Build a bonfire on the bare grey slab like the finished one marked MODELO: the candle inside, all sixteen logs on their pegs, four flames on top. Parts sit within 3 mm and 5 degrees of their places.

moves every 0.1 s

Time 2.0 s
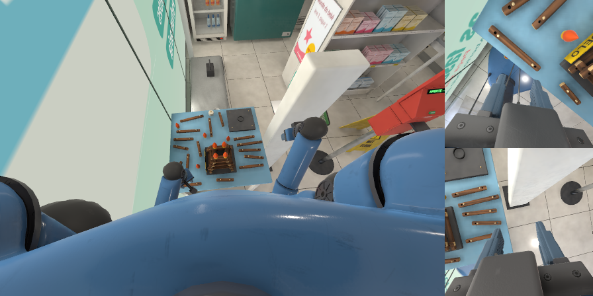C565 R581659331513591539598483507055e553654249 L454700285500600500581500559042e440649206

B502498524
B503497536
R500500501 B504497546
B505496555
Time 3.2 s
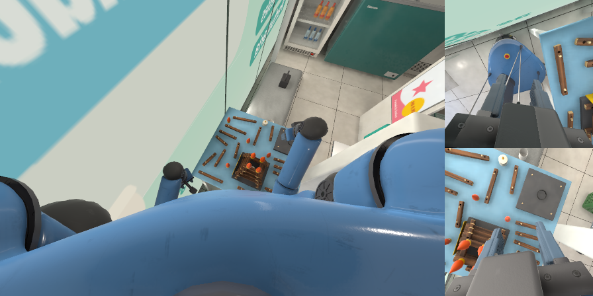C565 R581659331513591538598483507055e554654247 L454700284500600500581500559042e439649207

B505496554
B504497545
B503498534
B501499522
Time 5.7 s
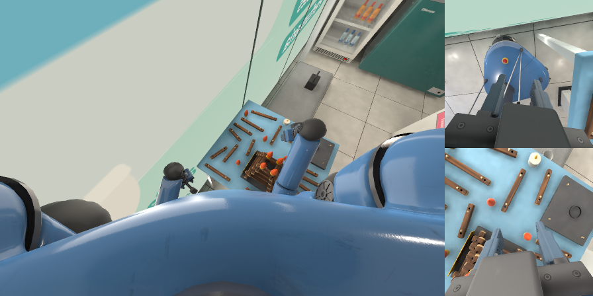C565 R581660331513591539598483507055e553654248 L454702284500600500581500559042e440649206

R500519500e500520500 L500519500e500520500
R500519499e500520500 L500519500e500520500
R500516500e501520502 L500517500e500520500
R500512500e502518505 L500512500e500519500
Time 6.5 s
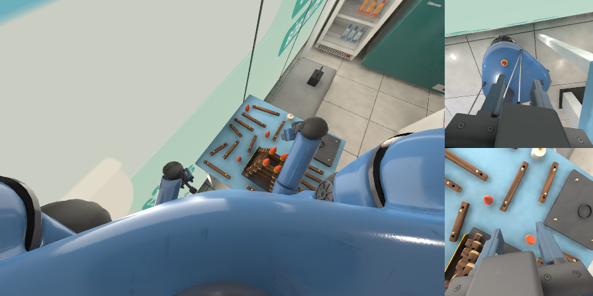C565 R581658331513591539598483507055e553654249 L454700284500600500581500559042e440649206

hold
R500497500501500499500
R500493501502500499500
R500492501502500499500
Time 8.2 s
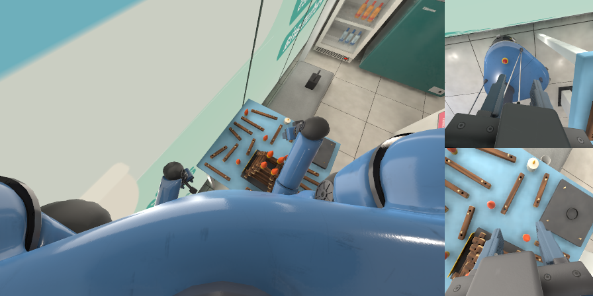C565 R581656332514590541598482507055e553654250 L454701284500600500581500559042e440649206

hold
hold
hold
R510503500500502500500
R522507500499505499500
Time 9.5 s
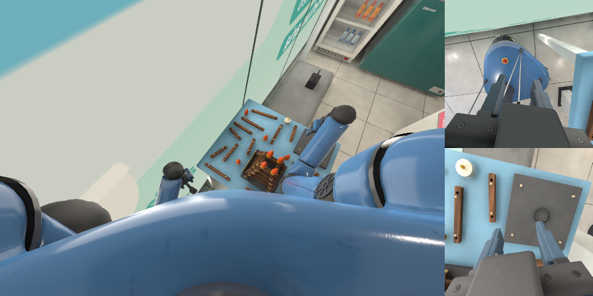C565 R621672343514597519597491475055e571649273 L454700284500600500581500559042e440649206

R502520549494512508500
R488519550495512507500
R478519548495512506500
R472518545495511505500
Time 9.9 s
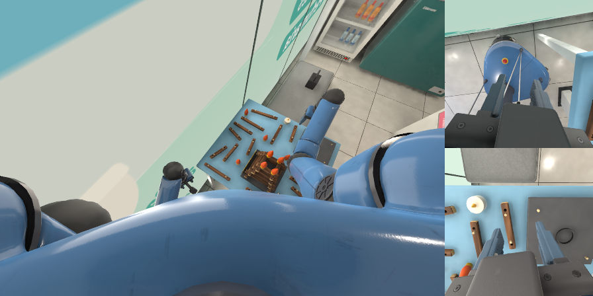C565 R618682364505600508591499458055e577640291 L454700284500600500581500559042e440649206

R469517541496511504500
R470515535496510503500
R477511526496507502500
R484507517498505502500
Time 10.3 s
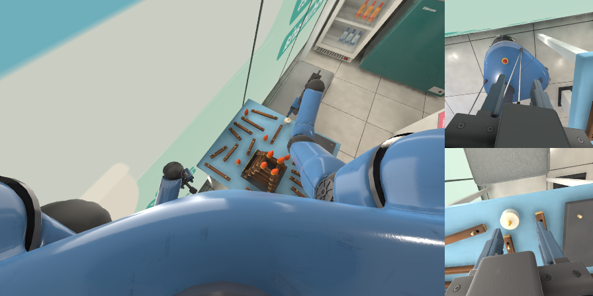C565 R606688380501600500584500446055e576630305 L454700284500600500581500559042e440649206

R491503508
hold
R499500500500500500500
R500500500
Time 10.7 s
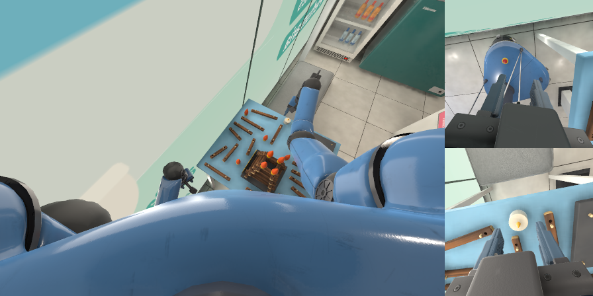C565 R604689382500600500583500444055e576629307 L454700284500600500581500559042e440649206

hold
hold
hold
R500511500
R499522500
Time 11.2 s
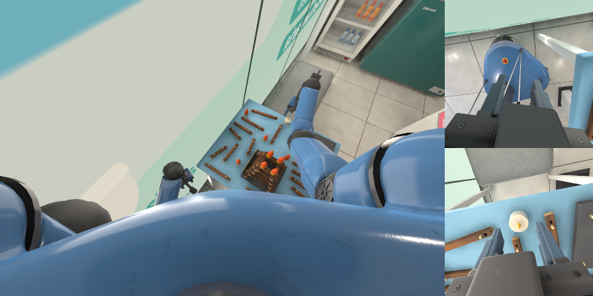C565 R604691382500600500583500444055e576629308 L454700284500600500581500559042e440649206

R499525500
R500523501
R500515501
R500506500500500499460
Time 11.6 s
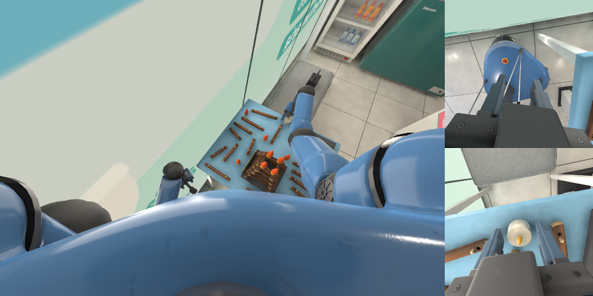C565 R604701382500600500583500444055e576627309 L454700284500600500581500559042e440649206

R500502499500500499460
R500500499500500500460
hold
hold
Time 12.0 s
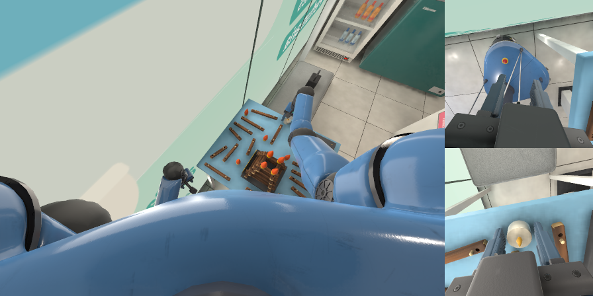C565 R604702382500600500583500444041e576627309 L454700284500600500581500559042e440649206

R500500500500500500460
hold
hold
R500499499
R504492494500498500500
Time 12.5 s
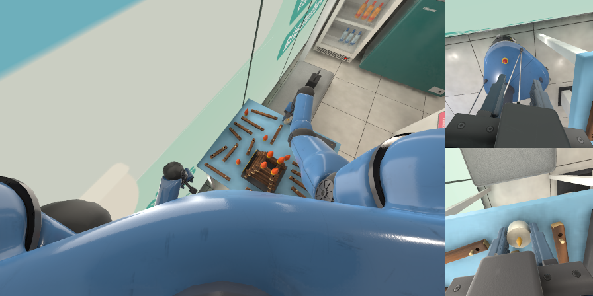C565 R604701382500600500583500444037e576627309 L454700284500600500581500559042e440649206

R510485486500495500500
R518479475500492500500
R525477464500489500500
R530483456500486500500
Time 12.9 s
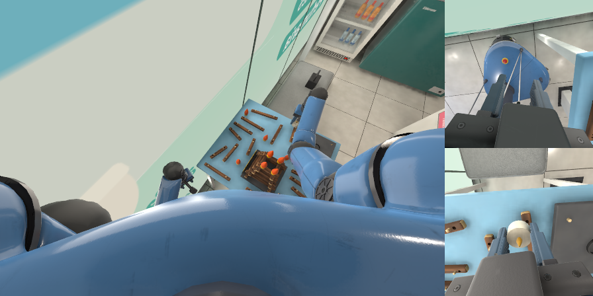C565 R613692369500600501590500456037e577635299 L454700284500600500581500559042e440649206

R533491453499485500500
R534495452499484500500
R534497452499484500500
R532498455499486500500
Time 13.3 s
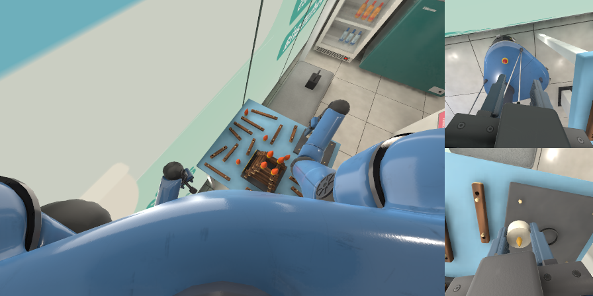C565 R628690348500600500598500479037e580642286 L454700284500600500581500559042e440649206

R529498459499487500500
R522498469500490500500
R514499480500493500500
R507499490
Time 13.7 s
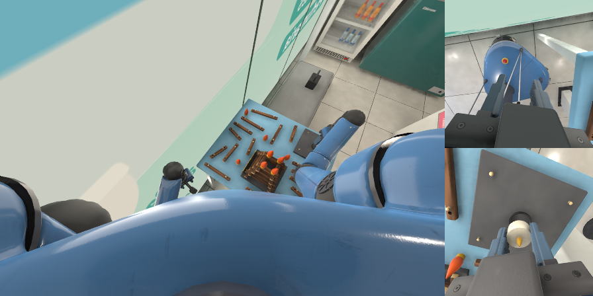C565 R636689336500600500600500493037e582644279 L454700285500600500581500559042e440649206

hold
hold
hold
hold
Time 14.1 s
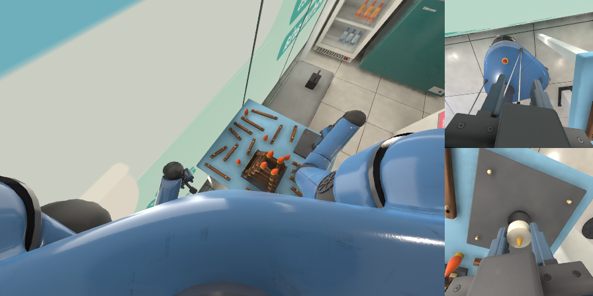C565 R637689336500600500600500493037e582644279 L454700284500600500581500559042e440649206

R500506500
R500512500
R500514500
R500514500
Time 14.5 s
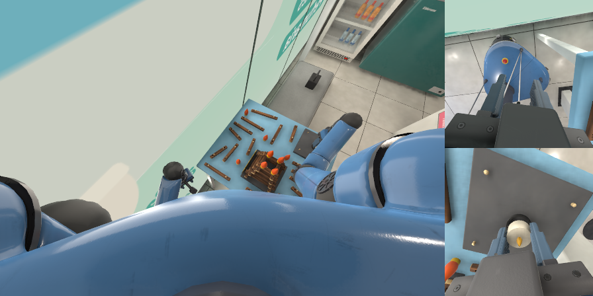C565 R637694336500600500600500493037e582644278 L454700284500600500581500559042e440649206

R500510500
R500506500
R500504500
R500504500
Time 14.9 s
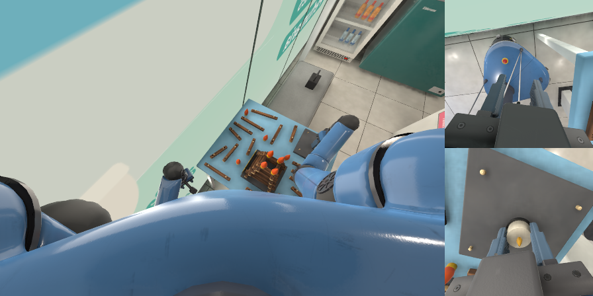C565 R637697336500600500600500493037e582644278 L454700284500600500581500559042e440649206

R500502500
hold
hold
R500501500500500500518
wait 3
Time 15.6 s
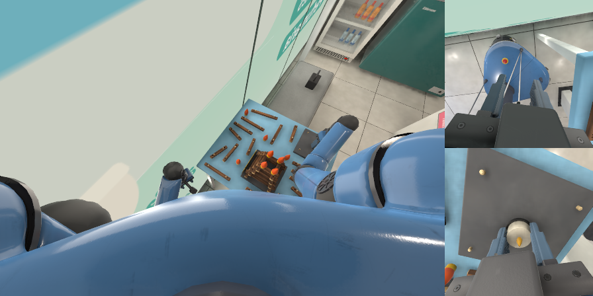C565 R637698336500600500600500492039e582645278 L454700284500600500581500559042e440649206

hold
R500500500
hold
hold
R500493500
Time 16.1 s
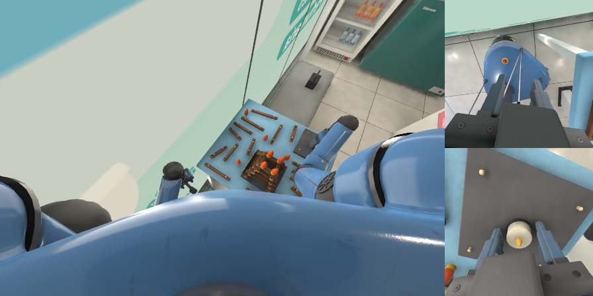C565 R637698336500600500600500493055e581645278 L454700284500600500581500559042e440649206

R500483500
R497475506500497500500
R490470516500492500500
R480476528499486500500
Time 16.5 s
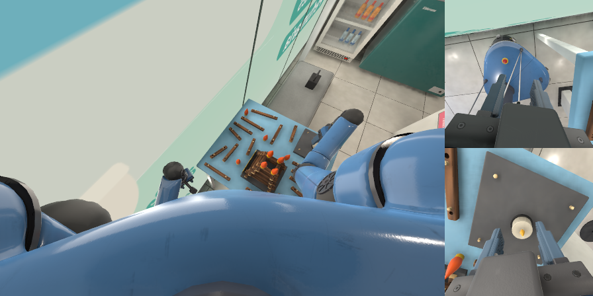C565 R635688339500600500600500498055e582643281 L454700284500600500581500559042e440649206

R471491540499481500500
R466503546500478500478
R463506546500476500500
R461506544500476501500
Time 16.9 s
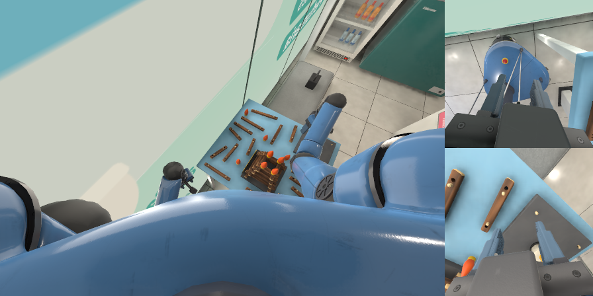C565 R620687358501600499595500531055e579640291 L454700284500600500581500559042e440649206

R459506542501476501500
R457506540501476500500
R455506538501477500500
R454506536501477500500
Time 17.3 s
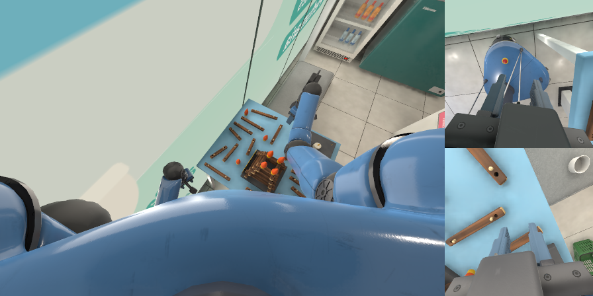C565 R601690376500600500577500563033e573634302 L454700284500600500581500559042e440649206

R453506535500476500500
R453505532500477500500
R455505528501479501500
R462504521501483501500
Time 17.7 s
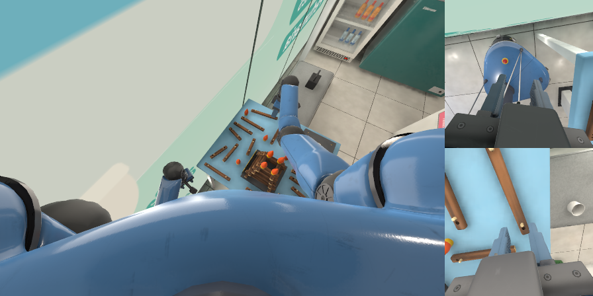C565 R580692391500600499551500586033e565626313 L454700284500600500581500559042e440649206

R473502514501487500500
R485501508500492500500
R494500503
hold
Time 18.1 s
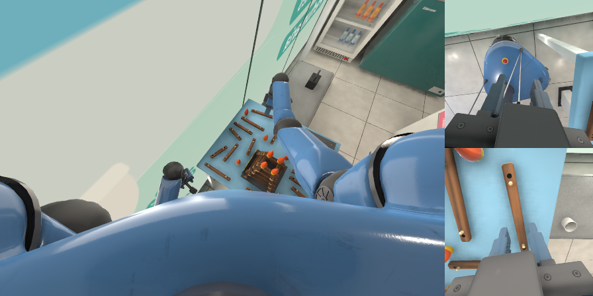C565 R572693395500600499539501592033e562622317 L454700284500600500581500559042e440649206

R501500500
hold
hold
R500508500
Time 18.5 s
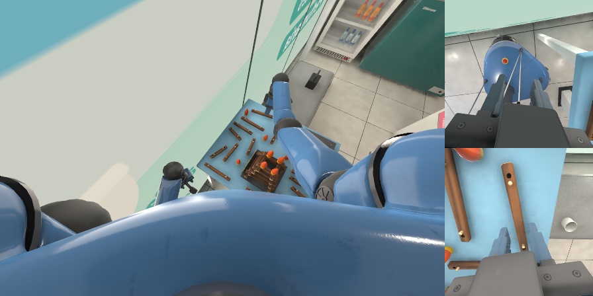C565 R572693395500600499539500592033e562622317 L454700284500600500581500559042e440649206

R500517500
R501520500501501500500
R501518500
R500512499
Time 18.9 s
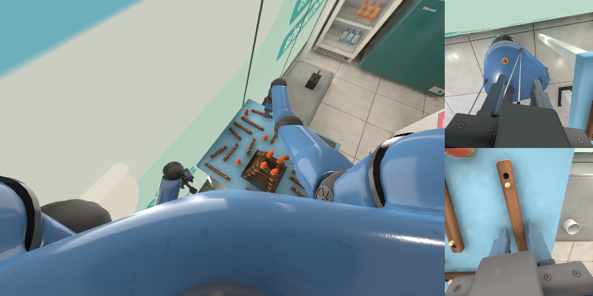C565 R573702395500600500540500592033e562620319 L454700284500600500581500559042e440649206

R500504500500500500467
hold
R500500500
hold
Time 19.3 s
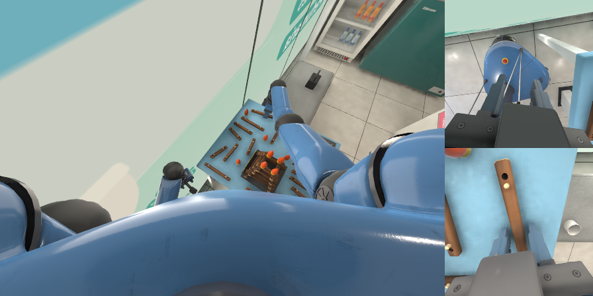C565 R573703395500600500540500592026e563619320 L454700284500600500581500559042e440649206

hold
hold
R501499499
R509493495
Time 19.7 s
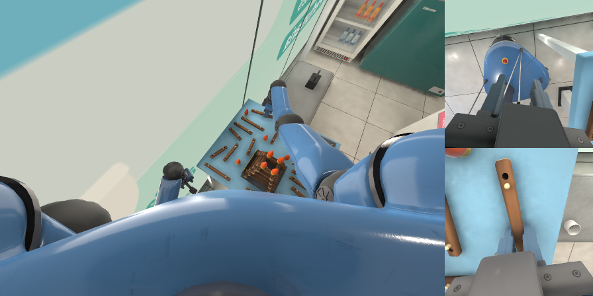C565 R573703395500600500540500592017e563619319 L454700284500600500581500559042e440649206

R519487490500501500500
R532482482500502500500
R543480476500503500500
R550485472500504500500
